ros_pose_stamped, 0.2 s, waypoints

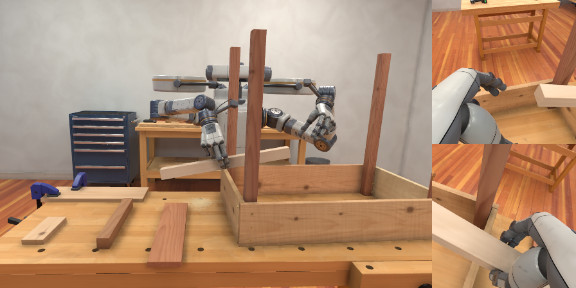R 539 -103 217, -6 31 -95, 100 -5 -8, 31, tips 15 25 124, 23 71 125, 7 71 125, -10 43 56, -22 41 51. L 491 198 310, 12 -58 -81, -99 -13 -6, 88, tips 15 4 125, 23 -98 125, 6 -98 125, -10 -40 66, -21 -39 60. Camera 1483 -189 468, -98 6 -20, 5 100 3
right_pose: {position: {x: 0.5391, y: -0.1028, z: 0.2168}, orientation: {x: -0.720, y: -0.676, z: -0.085, w: 0.135}}
right_gripper: {position: 0.0306}
right_thumb: {thumb_x: 0.0152, thumb_y: 0.0253, thumb_z: 0.1237}
right_index: {index_x: 0.0232, index_y: 0.0706, index_z: 0.1250}
right_middle: {middle_x: 0.0069, middle_y: 0.0711, middle_z: 0.1250}
right_ring: {ring_x: -0.0099, ring_y: 0.0430, ring_z: 0.0559}
right_little: {little_x: -0.0217, little_y: 0.0415, little_z: 0.0508}
left_pose: {position: {x: 0.4908, y: 0.1976, z: 0.3100}, orientation: {x: 0.709, y: -0.633, z: 0.251, w: 0.183}}
left_gripper: {position: 0.0876}
left_thumb: {thumb_x: 0.0150, thumb_y: 0.0042, thumb_z: 0.1247}
left_index: {index_x: 0.0235, index_y: -0.0985, index_z: 0.1252}
left_middle: {middle_x: 0.0061, middle_y: -0.0983, middle_z: 0.1253}
left_ring: {ring_x: -0.0097, ring_y: -0.0404, ring_z: 0.0661}
left_little: {little_x: -0.0213, little_y: -0.0392, little_z: 0.0598}

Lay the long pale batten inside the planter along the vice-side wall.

right_pose: {position: {x: 0.5413, y: -0.0512, z: 0.2207}, orientation: {x: -0.708, y: -0.690, z: -0.086, w: 0.124}}
right_gripper: {position: 0.0155}
right_thumb: {thumb_x: 0.0188, thumb_y: 0.0573, thumb_z: 0.1117}
right_index: {index_x: 0.0215, index_y: 0.0544, index_z: 0.1201}
right_middle: {middle_x: 0.0060, middle_y: 0.0550, middle_z: 0.1189}
right_ring: {ring_x: -0.0100, ring_y: 0.0432, ring_z: 0.0557}
right_little: {little_x: -0.0211, little_y: 0.0407, little_z: 0.0516}
left_pose: {position: {x: 0.5094, y: 0.1796, z: 0.3057}, orientation: {x: 0.708, y: -0.665, z: 0.192, w: 0.135}}
left_gripper: {position: 0.0875}
left_thumb: {thumb_x: 0.0152, thumb_y: 0.0046, thumb_z: 0.1247}
left_index: {index_x: 0.0241, index_y: -0.0984, index_z: 0.1259}
left_middle: {middle_x: 0.0068, middle_y: -0.0980, middle_z: 0.1253}
left_ring: {ring_x: -0.0097, ring_y: -0.0404, ring_z: 0.0662}
left_little: {little_x: -0.0211, little_y: -0.0392, little_z: 0.0599}
